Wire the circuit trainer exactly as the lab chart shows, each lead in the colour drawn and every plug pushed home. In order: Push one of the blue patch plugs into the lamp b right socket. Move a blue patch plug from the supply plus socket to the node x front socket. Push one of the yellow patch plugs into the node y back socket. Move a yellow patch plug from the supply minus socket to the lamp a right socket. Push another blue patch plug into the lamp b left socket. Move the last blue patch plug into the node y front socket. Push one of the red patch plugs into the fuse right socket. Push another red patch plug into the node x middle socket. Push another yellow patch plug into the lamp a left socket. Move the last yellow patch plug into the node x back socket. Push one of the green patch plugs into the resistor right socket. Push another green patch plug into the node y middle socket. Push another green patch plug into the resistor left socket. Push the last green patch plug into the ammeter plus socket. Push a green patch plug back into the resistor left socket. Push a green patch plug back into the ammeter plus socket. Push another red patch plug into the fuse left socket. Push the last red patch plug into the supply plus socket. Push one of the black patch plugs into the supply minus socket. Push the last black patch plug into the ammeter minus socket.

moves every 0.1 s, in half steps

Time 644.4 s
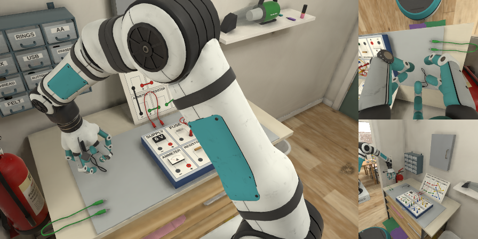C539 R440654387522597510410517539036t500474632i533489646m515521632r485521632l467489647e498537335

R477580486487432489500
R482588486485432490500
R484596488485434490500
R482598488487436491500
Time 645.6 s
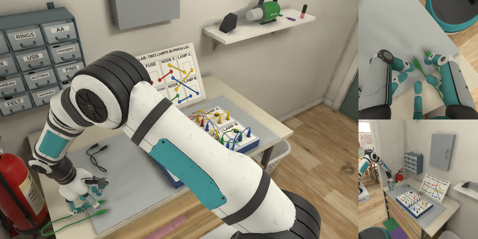C539 R431695382527595513414530458036t500474632i533489646m515521632r485521632l467489647e476561342

hold
hold
R502496501
hold
hold
R504498499
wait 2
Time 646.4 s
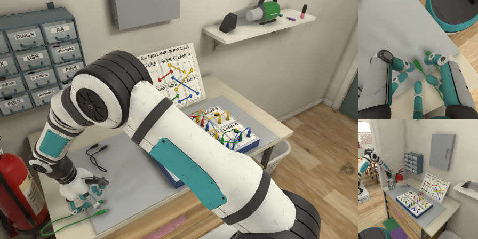C539 R431695382527595513414530458036t500474632i533489646m515521632r485521632l467489647e476561342

R506502500
R511506501
hold
hold
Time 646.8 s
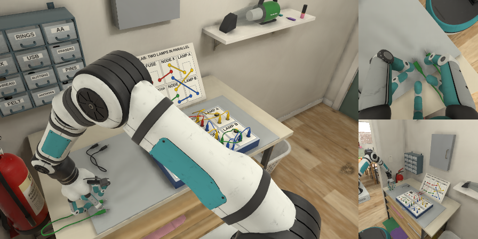C539 R432696382527595513414530458036t500474632i533489646m515521632r485521632l467489647e477561342

R502498499
hold
Ri498501500l502501500
hold
Ri496501499l504501499
Ri496501499l504501499
Ri496501499l504501499
Ri496501499l504502499
